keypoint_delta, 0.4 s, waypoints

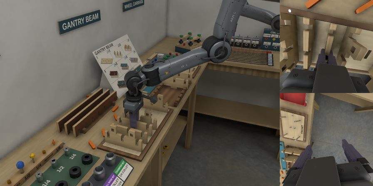R 554 426 1657, 0 100 0, 100 0 1, 94. L -30 641 948, 0 100 0, 41 0 91, 11. Base. Camera 1551, 0 46 89, 100 1 0

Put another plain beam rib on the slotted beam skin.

R500500500 L501503500496501490504501511 B500500500
